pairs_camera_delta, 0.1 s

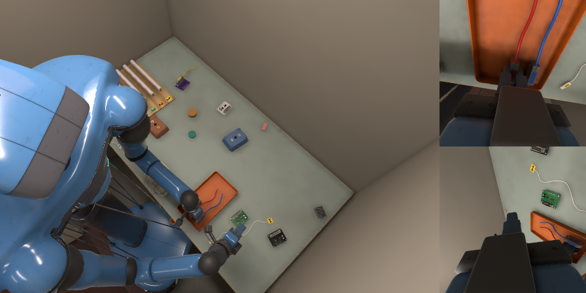R 86 323 1160, 54 -32 78, -37 74 56, 0. L -122 309 1379, 0 43 90, 71 64 -30, 13. Base. Camera 1416, 1 -43 -90

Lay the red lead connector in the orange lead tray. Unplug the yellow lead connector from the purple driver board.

R: position x=+0 y=+0 z=+0 | L: position x=+0 y=+3 z=+6 rotation rx=+0.0 ry=-0.3 rz=-0.2 grip=+11 | base forward=+0 left=+0 turn_left=+0.0
